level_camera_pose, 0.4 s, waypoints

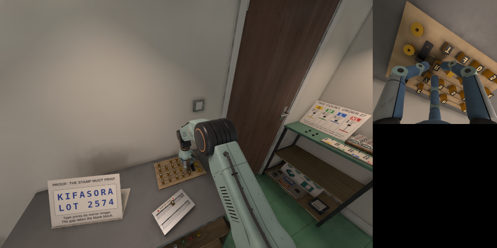R 3 672 574, 6 100 2, -93 7 -37, 28, tips 0 -22 146, 19 11 146, -19 11 146. Base. Camera 726, 0 52 85, 100 0 0
R501668393506600502407507463028t500500500i500500500m500500500 B500500500

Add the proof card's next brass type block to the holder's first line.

R501673393506600502407507463028t500501500
